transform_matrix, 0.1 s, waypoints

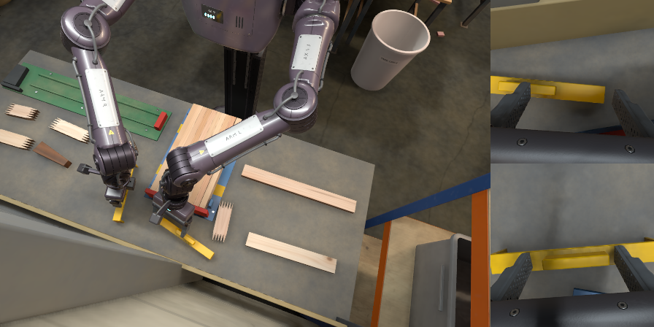R 616 -180 58, 5 -24 -97, -97 -25 1, 92. L 667 20 88, 42 -10 -90, -23 -97 0, 92. Base. Camera 745 232 933, -38 -7 -92, -33 94 6
right matrix: 0.244 -0.968 0.055 0.616 -0.938 -0.250 -0.241 -0.180 0.247 0.007 -0.969 0.058; gripper: 0.092
left matrix: 0.877 -0.226 0.424 0.667 -0.204 -0.974 -0.097 0.020 0.435 -0.002 -0.901 0.088; gripper: 0.092
base: 0.000 0.000 0.000

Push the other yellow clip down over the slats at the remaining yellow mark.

right matrix: 0.249 -0.967 0.060 0.616 -0.936 -0.256 -0.241 -0.180 0.248 0.004 -0.969 0.059
left matrix: 0.877 -0.225 0.425 0.673 -0.200 -0.974 -0.104 0.039 0.438 0.006 -0.899 0.096
